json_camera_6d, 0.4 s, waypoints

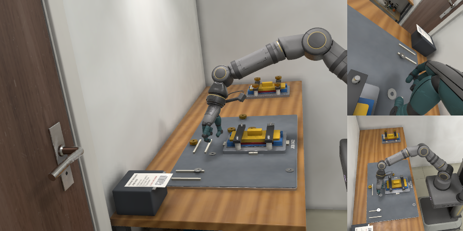R 132 82 1363, 15 94 31, -66 33 -67, 21, tips 14 16 90, 14 63 92, 5 37 62. Base. Camera 1338, -14 -94 -31
{"arm": {"position": [0.132, 0.082, 1.363], "rotation": [0.735, 0.104, -0.670, -0.662, 0.326, -0.675], "gripper": 0.021, "thumb": [0.014, 0.016, 0.090], "index": [0.014, 0.063, 0.092], "middle": [0.005, 0.037, 0.062]}, "base": [0.000, 0.000, 0.000]}

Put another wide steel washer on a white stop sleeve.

{"arm": {"position": [0.129, 0.132, 1.376], "rotation": [0.777, 0.097, -0.622, -0.616, 0.321, -0.719], "gripper": 0.022, "thumb": [0.014, 0.016, 0.090], "index": [0.014, 0.063, 0.092], "middle": [0.005, 0.037, 0.062]}, "base": [0.000, 0.000, 0.000]}
